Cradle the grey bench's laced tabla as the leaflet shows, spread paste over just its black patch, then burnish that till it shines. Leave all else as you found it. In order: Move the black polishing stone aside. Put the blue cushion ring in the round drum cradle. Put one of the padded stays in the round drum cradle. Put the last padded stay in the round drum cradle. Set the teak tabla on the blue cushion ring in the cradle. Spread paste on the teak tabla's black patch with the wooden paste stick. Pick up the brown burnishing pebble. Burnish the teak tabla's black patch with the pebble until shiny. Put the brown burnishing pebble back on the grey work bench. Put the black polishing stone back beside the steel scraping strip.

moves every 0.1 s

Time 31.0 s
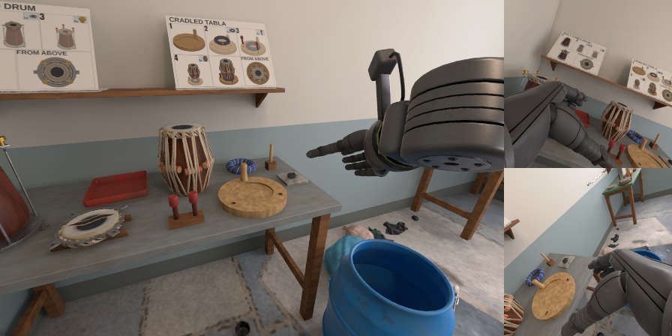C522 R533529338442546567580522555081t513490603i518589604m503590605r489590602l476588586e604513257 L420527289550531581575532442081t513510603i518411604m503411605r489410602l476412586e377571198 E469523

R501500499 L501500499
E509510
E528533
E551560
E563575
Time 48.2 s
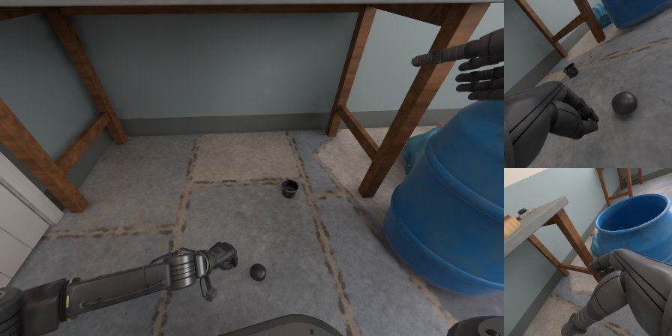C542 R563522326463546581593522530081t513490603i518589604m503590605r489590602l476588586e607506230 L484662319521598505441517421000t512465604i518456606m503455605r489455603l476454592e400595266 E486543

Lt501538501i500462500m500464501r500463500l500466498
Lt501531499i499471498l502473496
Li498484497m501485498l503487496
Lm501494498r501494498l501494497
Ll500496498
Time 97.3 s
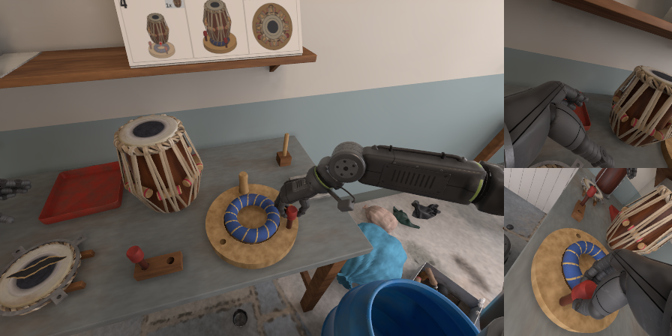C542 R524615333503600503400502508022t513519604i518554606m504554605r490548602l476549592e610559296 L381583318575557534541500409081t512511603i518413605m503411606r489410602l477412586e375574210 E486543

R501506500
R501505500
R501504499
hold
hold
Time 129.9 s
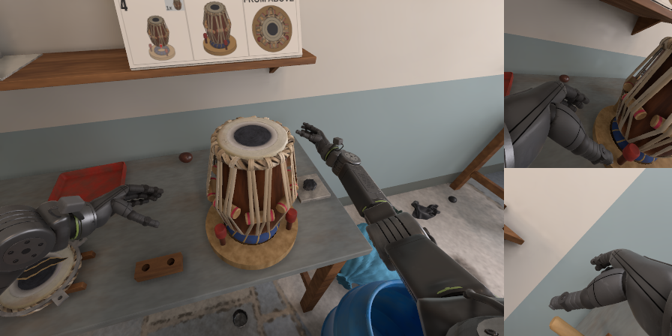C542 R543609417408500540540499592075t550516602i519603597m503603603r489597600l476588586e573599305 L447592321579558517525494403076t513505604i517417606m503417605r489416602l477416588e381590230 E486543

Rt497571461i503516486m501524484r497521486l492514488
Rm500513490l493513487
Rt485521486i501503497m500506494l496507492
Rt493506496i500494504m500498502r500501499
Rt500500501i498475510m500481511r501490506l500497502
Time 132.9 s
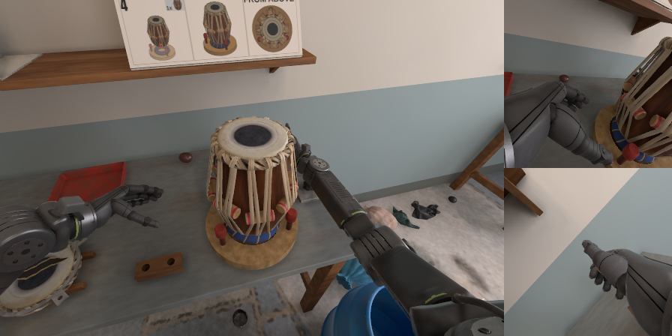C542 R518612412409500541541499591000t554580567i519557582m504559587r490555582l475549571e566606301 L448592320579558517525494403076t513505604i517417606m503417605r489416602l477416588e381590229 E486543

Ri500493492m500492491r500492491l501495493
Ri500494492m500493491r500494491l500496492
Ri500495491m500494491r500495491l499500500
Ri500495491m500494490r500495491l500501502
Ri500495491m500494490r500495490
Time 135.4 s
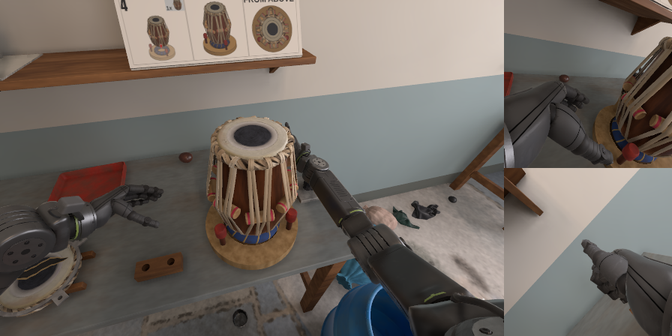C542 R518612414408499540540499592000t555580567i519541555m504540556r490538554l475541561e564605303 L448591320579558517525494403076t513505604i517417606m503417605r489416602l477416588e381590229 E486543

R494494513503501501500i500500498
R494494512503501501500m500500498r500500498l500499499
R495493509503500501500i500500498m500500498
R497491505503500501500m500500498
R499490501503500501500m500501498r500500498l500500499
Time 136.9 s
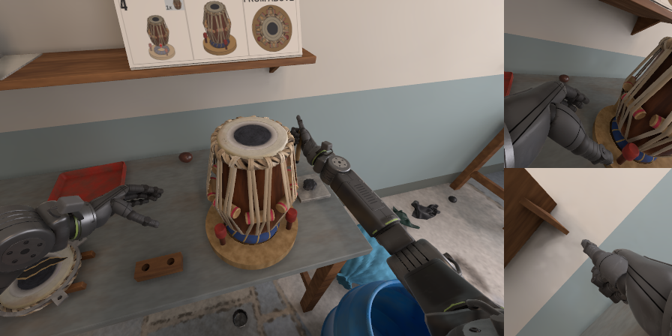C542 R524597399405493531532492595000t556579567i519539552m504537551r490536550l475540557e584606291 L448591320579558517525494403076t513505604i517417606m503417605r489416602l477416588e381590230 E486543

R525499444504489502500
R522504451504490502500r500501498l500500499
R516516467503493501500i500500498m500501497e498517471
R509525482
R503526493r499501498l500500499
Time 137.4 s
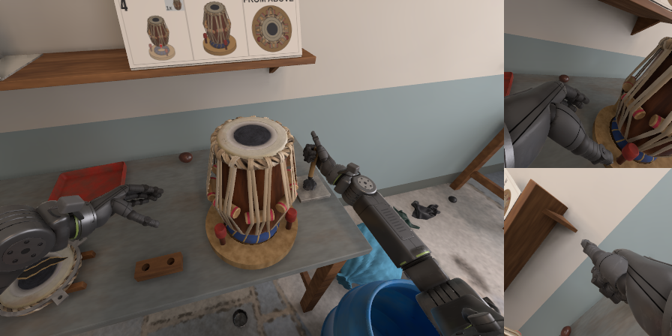C542 R534601379402490518520488597000t556579567i519538551m504536550r490535549l475540556e590612277 L447591321579558517525494403076t513505604i517417606m503417605r489416602l477416588e380590230 E486543

R501520497
Rm500501498
R500505499r500501498l500500499
Ri500501500m500501500r500501500
hold
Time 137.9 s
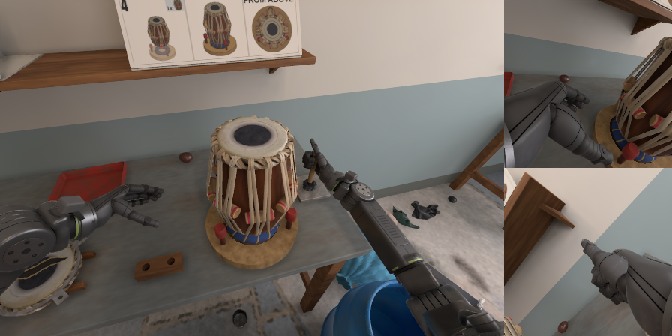C542 R534606379402491518519487597000t556579567i519538551m505536550r490535549l475540554e587614276 L448591321579558517525494403076t513505604i517417606m503417605r489416602l477416588e381590230 E486543

Ri500501499l500500499
R501499499i500501499
R501491499i500500497m500501496r500501497
R500480499l500500499
R497465496500498501500
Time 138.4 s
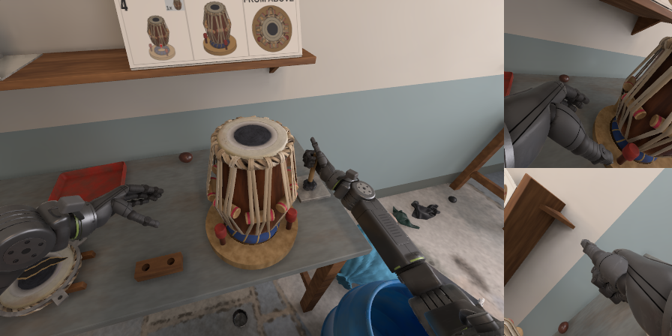C542 R534603378402491518519488597000t556579567i519538551m505536550r490535549l475540554e589613276 L448591321579558517525494403076t513505604i517417606m503417605r489416602l477416588e381590230 E486543

R493452492500495501500 L500499499
R489444487501492501500r500501498l500500499
R485441484501490500500i500501499m500501500r500501500e531464514
R483440482501490500500m500501499
R482440481500489500500i500501498m500501497r500501497l500500499
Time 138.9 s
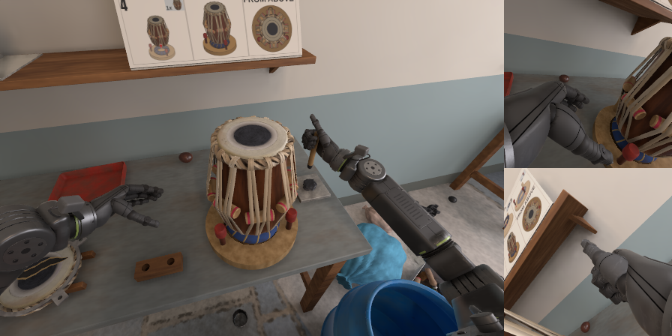C542 R529581373401490507509487599000t556579567i519538551m505536550r490534549l475540553e601600280 L447591321579558517525494403076t513505604i517417606m503417605r489416602l477416588e381590230 E486543

R483440481500489500500
R483440482500489500500
R482440482500489500500
R482440481500488500500l500500499
R481441480500488500500m500502497e506462518
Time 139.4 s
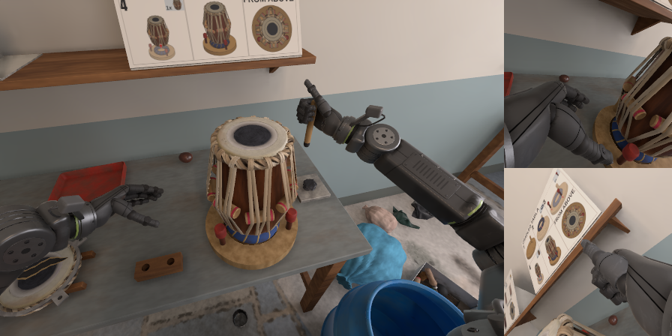C542 R521555365401490491492488599000t556579567i519538550m505535549r490534548l475540552e608583288 L447591321579558517525494403076t513505604i517417606m503417605r489416602l477416588e381590230 E486543

R480442478501487500500e501466519
R477444476501486500500e496471521
R474446474501485500500e492475522
R471450471500487500500
R468456467500489500500m500502497
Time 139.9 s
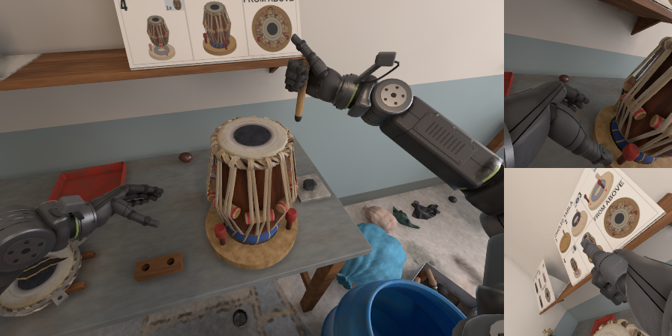C542 R511532354405490471472487595000t556579567i519538550m505535547r490534548l475540552e607570296 L447591321579558517525494403076t513505604i517417606m503417605r489416602l477416588e381590230 E486543

R463467462500490500500
R459478458501490501500
R458488457501490501500
R461496460500490500500
R469505467500492500500
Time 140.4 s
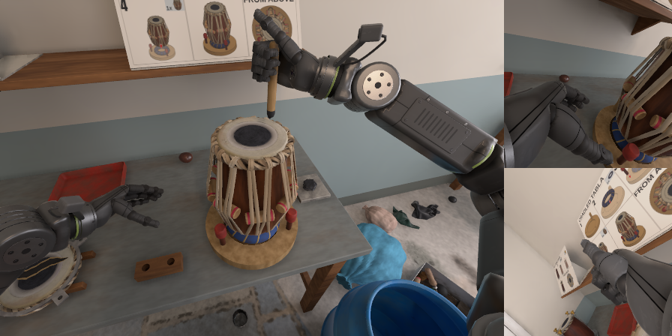C542 R494523337410489458459487590000t556579567i519538550m505535546r490534548l475540552e603563303 L448592321579558517525494403076t513505604i517417606m503417605r489416602l477416588e381590230 E486543

R479513477500494500500
R489518487
R496518494i500500498m500501499
R499512497
hold
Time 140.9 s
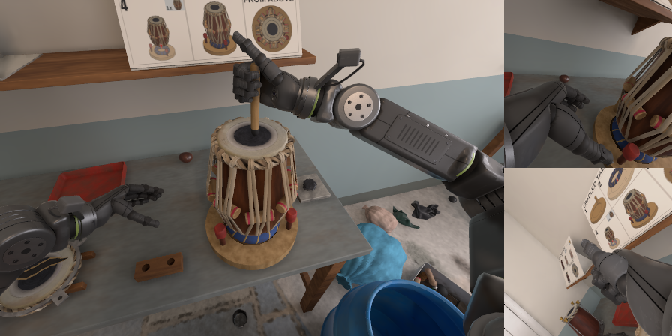C542 R489529331412489453454487588000t556579567i519537550m505534546r490534548l475540552e601566304 L447591321579558517525494403076t513505604i517417606m503417605r489416602l477416588e381590230 E486543

R500501499
R500500499
hold
hold
hold
R501500499
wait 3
R500500499
R500501499
R500503499
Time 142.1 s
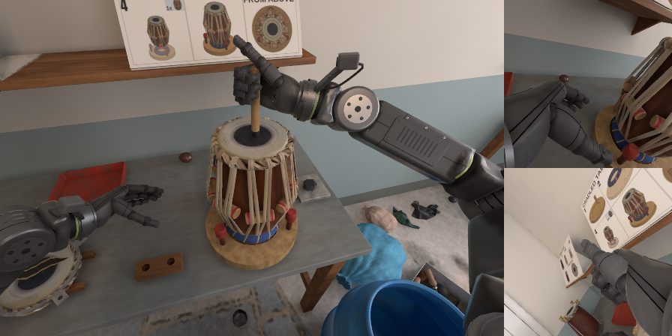C542 R489530331412489453454487588000t556579567i519537550m505534546r490534548l475540552e601566304 L448591321579558517525494403076t513505604i517417606m503417605r489416602l477416588e381590230 E486543

R500504499
R500499499i500501500m499501500r500501500
hold
Ri500501498m500502499r499501498
hold
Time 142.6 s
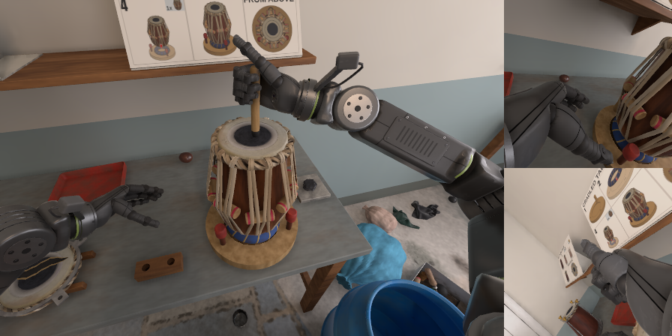C542 R489530331412490453454487588000t556579567i519538551m504534546r490534549l475540552e601566304 L448592321579558517525494403076t513505604i517417606m503417605r489416602l477416588e381590230 E486543

Rm500502498
hold
hold
R500501499
R499501500
R497502502i500501500m500501501r500501500
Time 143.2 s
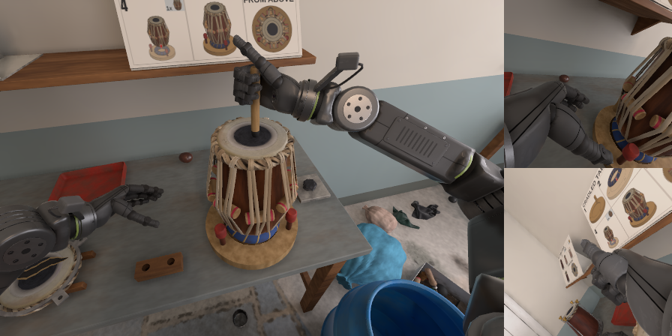C542 R489530332412490453454487588000t556579567i519537550m504534545r490534548l475540552e601567304 L447591321579558517525494403076t513505604i517417606m503417605r489416602l477416588e381590230 E486543

R494501504
R492501504500500500500m500501500
R492500502m500501500
R492500499r500501500
R493500495i500500497m500503498r500502496
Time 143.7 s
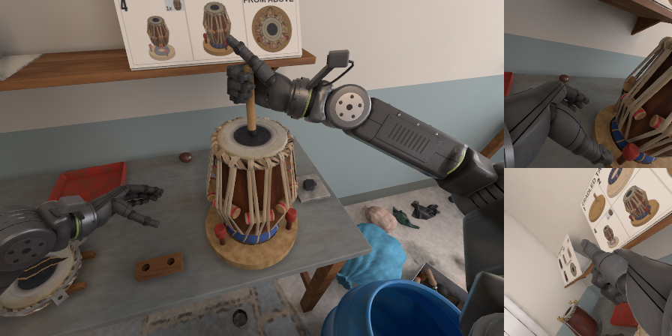C542 R486530333412491453454487588000t556579567i519538551m505534546r490533549l475540552e599565306 L447592321579558517525494403076t513505604i517417606m503417605r489416602l477416588e381590230 E486543

R495500492l500500499
R499500490
R503500490
R507500492
R510500495
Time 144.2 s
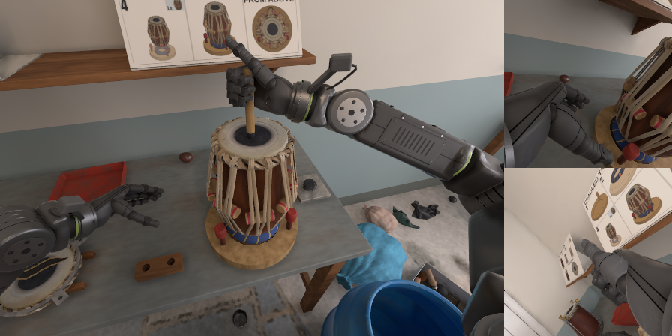C542 R487530330412490453454486588000t556579567i519537550m505534545r490533547l475540552e601564305 L448591321579558517525494403076t513505604i517417606m503417605r489416602l477416588e381590230 E486543

R512500499
R512500502i500501498
R510500505
R507500508
R504500510
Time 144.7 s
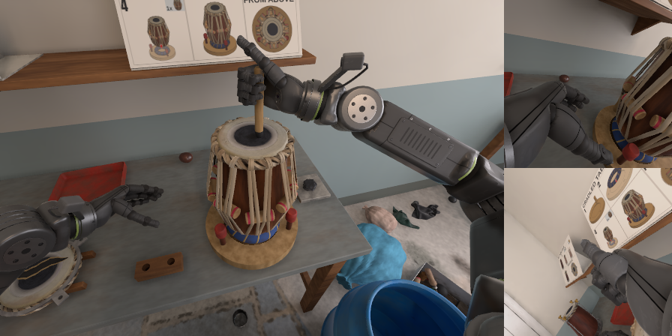C542 R491530332412490453454487588000t556579567i519537550m505534545r490533547l475540552e602567303 L447591321579558517525494403076t513505604i517417606m503417605r489416602l477416588e381590230 E486543

R501500511
R498500510
R494500509
R491500506
R489500504
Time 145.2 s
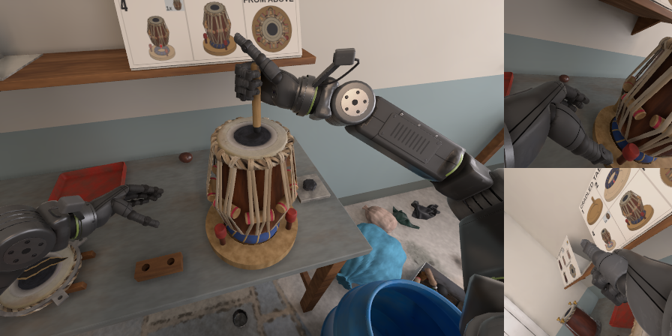C542 R489530336412490453454487588000t556579567i519537550m505534545r490533547l475540552e599569305 L447592321579558517525494403076t513505604i517417606m503417605r489416602l477416588e381590230 E486543

R489500500
R489500496
R490500493
R492500490
R494500488
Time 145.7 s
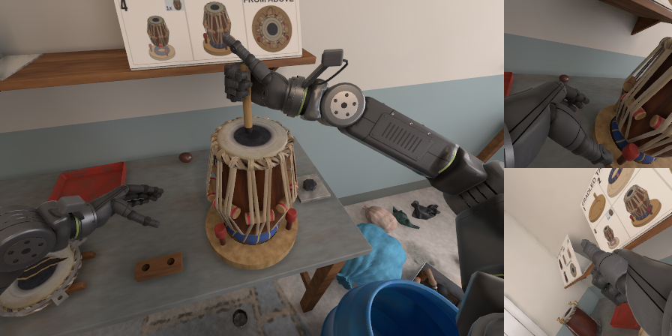C542 R485530334412491453454487588000t556579567i519537550m505534545r490533547l475540551e597566307 L448592321579558517525494403076t513505604i517417606m503417605r489416602l477416588e381590230 E486543

R498500487
R500500487
R502499486
R505500486
R509500486
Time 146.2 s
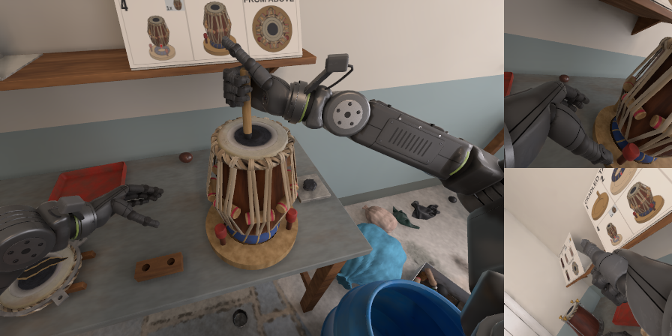C542 R485530329412490453454486588000t556579567i519537550m505534545r490533547l475540551e600563305 L448592321579558517525494403076t513505604i517417606m503417605r489416602l477416588e381590230 E486543

R513500489
R517500496
R518500503
R516500509
R513500513
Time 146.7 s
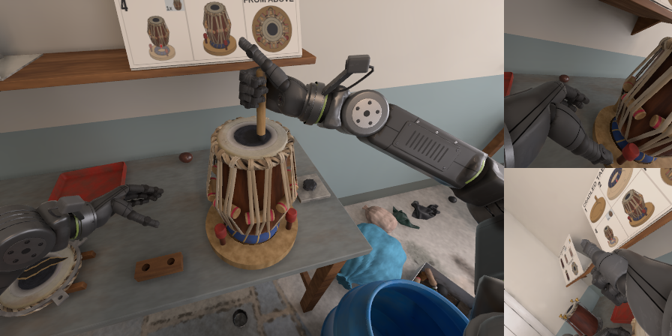C542 R492530329412490453454487588000t556579567i519537550m505534545r490533547l475540552e603567301 L447591321579558517525494403076t513505604i517417606m503417605r489416602l477416588e381590230 E486543

R508500515
R503500517i500501500m500501500r500501500
R498500518
R493500516
R488500514i500500497m499502499r500502496
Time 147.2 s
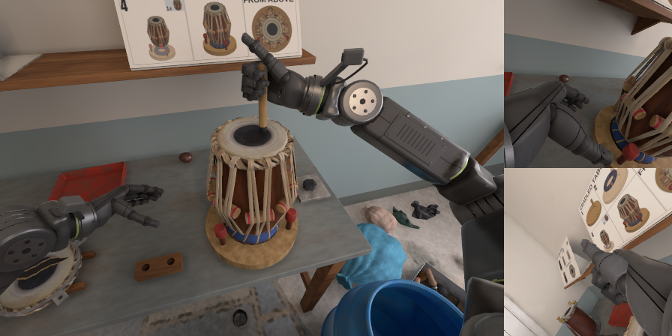C542 R492530336412490453454487588000t556579567i519538551m505534546r490533548l475540552e600571304 L447592321579558517525494403076t513505604i517417606m503417605r489416602l477416588e381590230 E486543

R485500509
R482500504
R481500499
R482500494l500500499
R484500489
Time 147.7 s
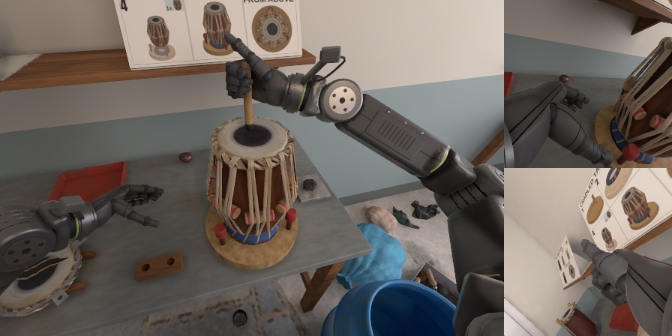C542 R484530337412491453454487588000t556579567i519537550m504534545r490533546l475540551e595569308 L447592321579558517525494403076t513505604i517417606m503417605r489416602l477416588e381590230 E486543

R488500485
R492500481
R498500480
R503500480
R508500482
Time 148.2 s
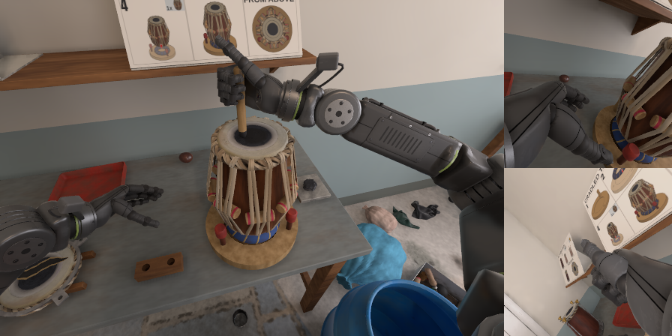C542 R483530330412491453454486588000t556579567i519537550m504534545r490533546l475540551e597563308 L448592321579558517525494403076t513505604i517417606m503417605r489416602l477416588e381590230 E486543

R512500484
R514500486
R515500488
R517500492i500501498
R518500497
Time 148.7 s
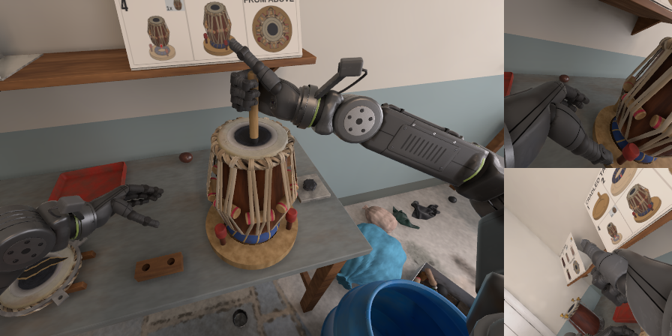C542 R489530326412490453455487588000t556579567i519537549m504534545r490533546l475540551e603563303 L448591321579558517525494403076t513505604i517417606m503417605r489416602l477416588e381590230 E486543

R518500502
R516500507
R514500512
R511500515
R507500517
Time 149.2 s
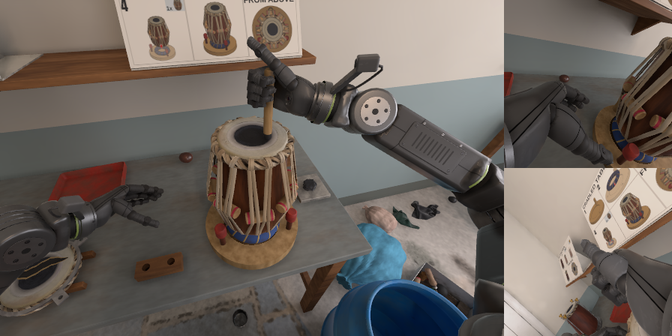C542 R495530330412490453454487588000t556579567i519537549m504534545r490533546l475539551e604569300 L447591321579558517525494403076t513505604i517417606m503417605r489416602l477416588e381590230 E486543

R504500518
R500500518
R497500517
R494500513
R494500509
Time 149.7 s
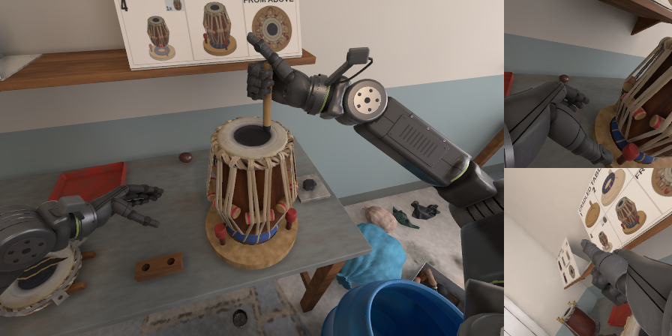C542 R494530337412490453454487588000t556579567i519537549m504534545r490533546l475539551e600572303 L447591321579558517525494403076t513505604i517417606m503417605r489416602l477416588e381590230 E486543

hold
hold
hold
hold
R501491500
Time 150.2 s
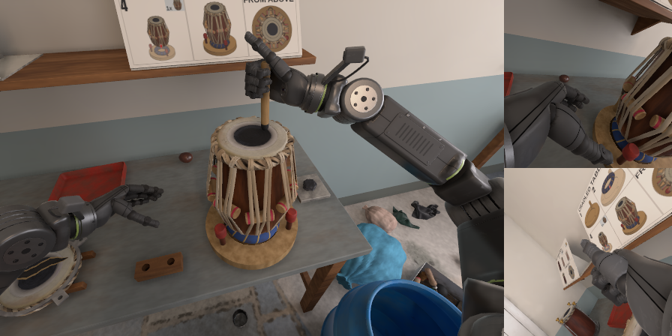C542 R493530338412490453454487588000t556579567i519537549m504534545r490533546l475539551e599572304 L447591321579558517525494403076t513505604i517417606m503417605r489416602l477416588e381590230 E486543

R504482503
R516480514500504501500
R530486526500508501500m500502499r500501498
R542497536500511501500
R546508540500512500500
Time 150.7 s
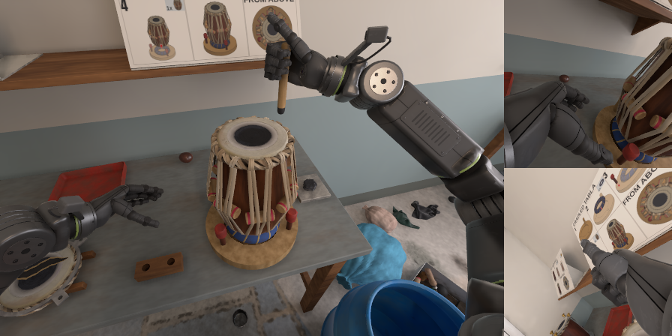C542 R503525348409489461462487592000t556579567i519537549m504534545r490533546l475539551e601571302 L447591321579558517525494403076t513505604i517417606m503417605r489416602l477416588e381590230 E486543

R544522538501512500500i500501500m500501501r500501500
R539535535501512500500m500501500e510518482
R534547529501513500500e509523479
R530553525500515501500m500501500r500501500e509523477
R526558521500515501500i500501497m500503499r499502496
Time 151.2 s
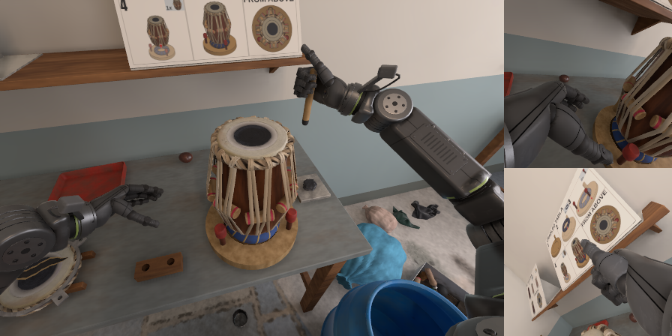C542 R519542363403489479481486597000t556579567i519537550m504534546r490533548l475539551e606578294 L447591321579558517525494403076t513505604i517417606m503417605r489416602l477416588e381590230 E486543

R523560519500515500500
R521562517501514500500
R520563516501514500500
R519564516500513500500
R518564515500513500500
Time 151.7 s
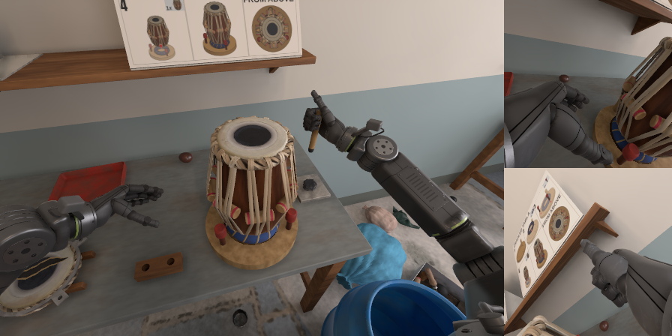C542 R528568371401489500501485599000t556579567i519537549m504534545r490532545l475539551e603594284 L447591321579558517525494403076t513505604i517417606m503417605r489416602l477416588e380590230 E486543

R518563515500512500500r500502498
R518563515500512500500e472538483
R516560514500511500500r500502498e470534486
R513556511500510500500r500502498e470530488
R508550507500507500500e471525491
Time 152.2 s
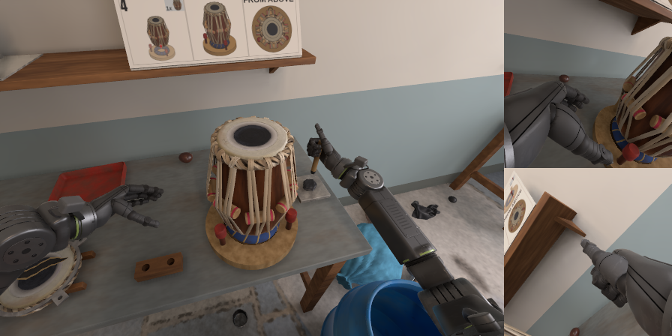C542 R535594378402489516517485597000t556579567i519537549m504534545r490532544l475539551e592610277 L447592321579559517525494403076t513505604i517417606m503417605r489416602l477416588e381590230 E486543

R504542503r500502498
R501532501r500502498
R500523499
R500513499r500502498
Ri500501500m500501500r500501501
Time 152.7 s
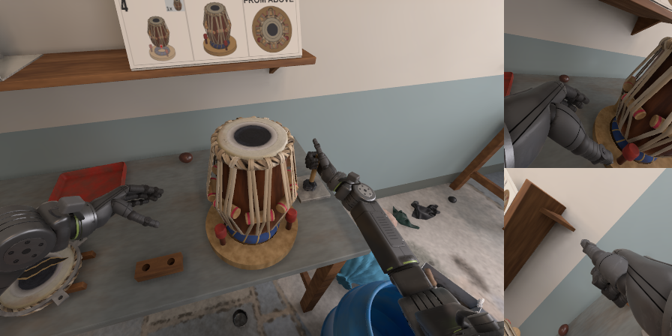C542 R536606379402489517519485597000t556579567i519537549m504534545r490532543l475539551e584616275 L448592321579558517525494403076t513505604i517417606m503417605r489416602l477416588e381590230 E486543

Rr500501500
hold
Ri500501497m500502499r500502497
R500499500
R500492499
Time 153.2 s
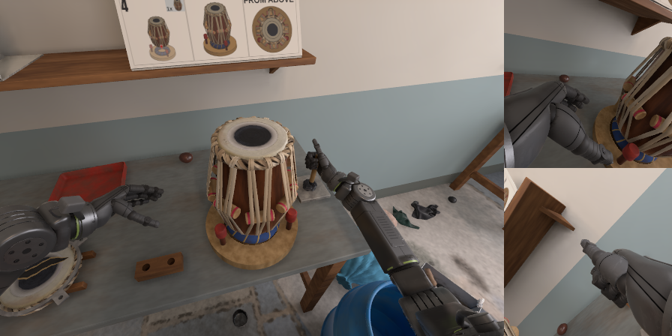C542 R536606379402490518519485597000t556579567i519537550m505534545r490532542l475539551e584616276 L447592321579558517525494403076t513505604i517417606m503417605r489416602l477416588e381590230 E486543

R500481499
R498466496500498501500r499502498
R494453492500496501500i500501498
R489445487500493501500i500501500m500501501r500501501
R486441484500491501500m500501500r500501501e533468512
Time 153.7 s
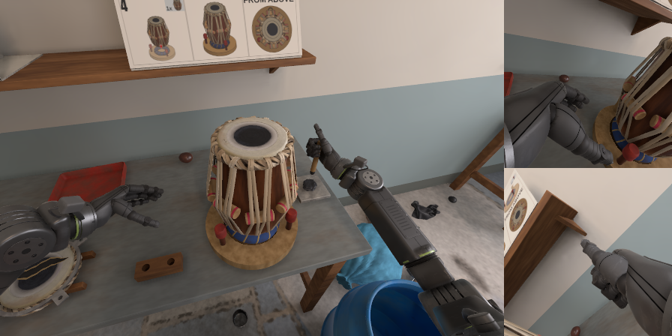C542 R533589376401489513514486598000t556579567i519537550m505534546r490532542l475539551e592610277 L447592321579558517525494403076t513505604i517417606m503417605r489416602l477416588e381590230 E486543

R483440482501489500500
R483440481501488500500m500501500
R483440481500488500500i500501497m500503498r500502497
R483440481500489500500
R483440481500489500500
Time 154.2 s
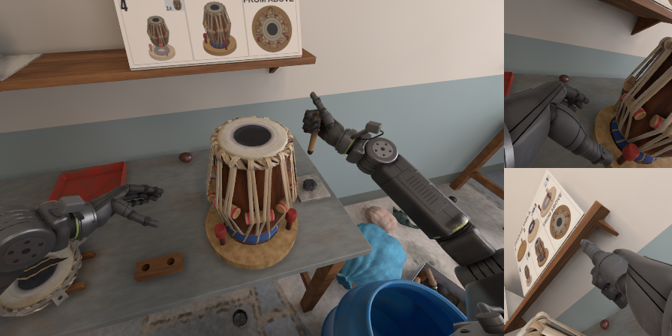C542 R526564368401489496498485599000t556579567i519537550m505534545r490532541l475539551e604594283 L447592321579558517525494403076t513505604i517417606m503417605r489416602l477416588e381590230 E486543

R482441480500488500500e514460518
R481441479500488500500r500502498
R480442478500487500500
R478444476500486500500
R476446474500485500500
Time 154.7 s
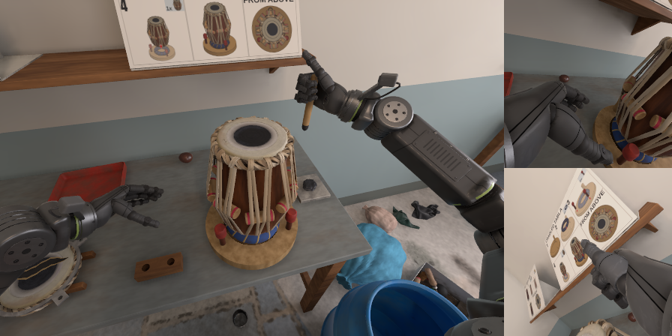C542 R517539358403489477479486597000t556579567i519537549m505534545r490532539l475539551e608579291 L447592321579558517525494403076t513505604i517417606m503417605r489416602l477416588e381590230 E486543

R473450470500487500500
R469455466501489500500
R465466461501490500500
R461477457501490500500
R460488456500490500500
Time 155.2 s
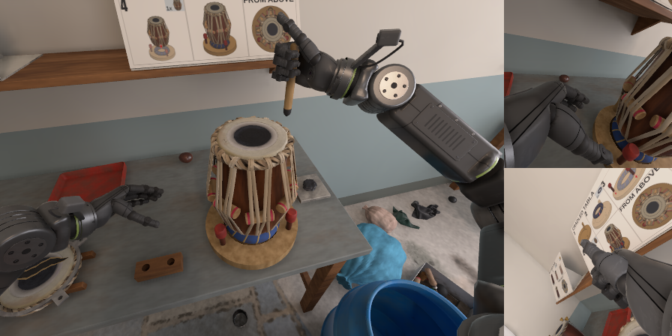C542 R503524343408489462463486592000t556579567i519537549m505534545r490532539l475539551e605569299 L448592321579558517525494403076t513505604i517417606m503417605r489416602l477416588e381590230 E486543

R461495458500490500500e491490513
R469505466500492500500e491496510
R478512476500494500500e494502506
R488517486
R495518493
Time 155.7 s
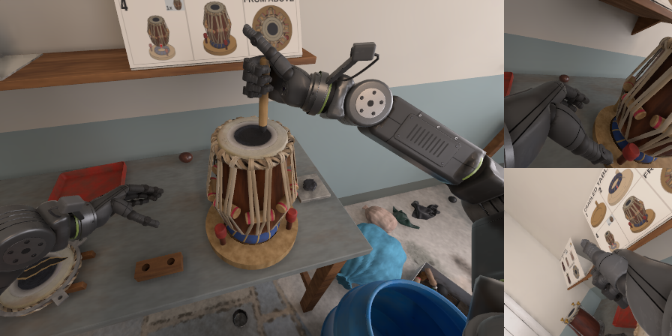C542 R492527331412489453455486588000t556579567i519537549m505534545r490532539l475539551e602567302 L448591321579558517525494403076t513505604i517417606m503417605r489416602l477416588e381590230 E486543

R499513497m500502499
hold
hold
Ri500501500m500501501r499501502
hold
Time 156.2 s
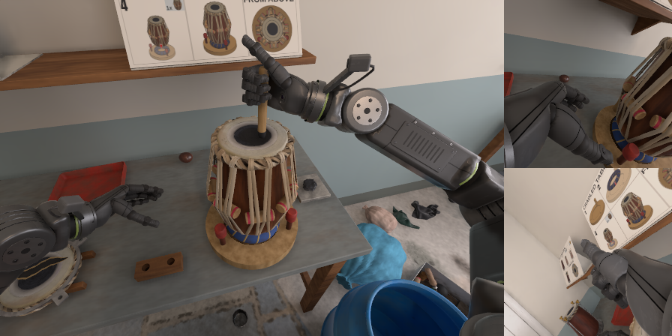C542 R492530331412489453455486588000t556579567i519537550m505534545r490532539l475539551e602570302 L447591321579558517525494403076t513505604i517417606m503417605r489416602l477416588e381590230 E486543

Rm500501500
Rm500501500r500501501
R500501501i501501497m500502498r500502498
R501501508
R502501516
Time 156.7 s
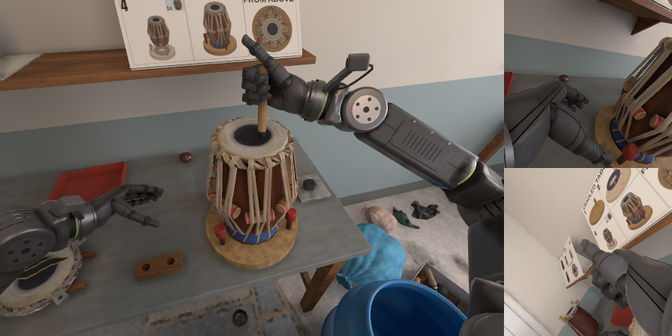C542 R492530332412489453455486588000t556579567i519537550m505534545r490532539l475539552e602570302 L447591321579558517525494403076t513505604i517417606m503417605r489416602l477416588e381590230 E486543

R501500521
R498500521
R494500518
R491501514
R487500510
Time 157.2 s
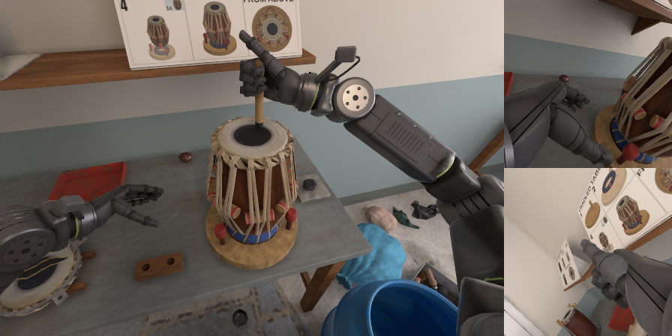C542 R491530339412489453454486588000t556579567i520537549m505534545r490532539l475539552e597573306 L447591321579558517525494403076t513505604i517417606m503417605r489416602l477416588e381590230 E486543

R484500506
R482500501
R482500497
R483500492
R485500488
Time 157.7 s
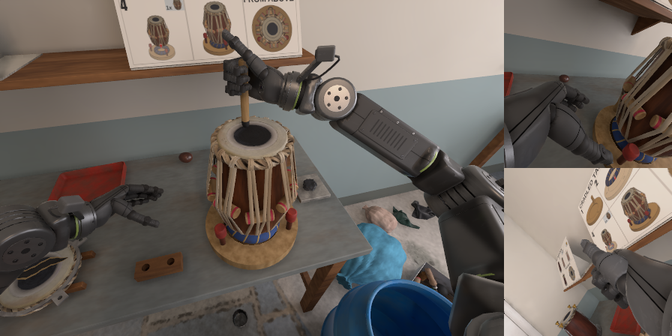C542 R483530339412490453455486588000t556579567i520537549m505534545r490532539l475539551e592571309 L447591321579558517525494403076t513505604i517417606m503417605r489416602l477416588e381590230 E486543

R487500485500500501500
R490500483
R494500482
R497500481
R501500481
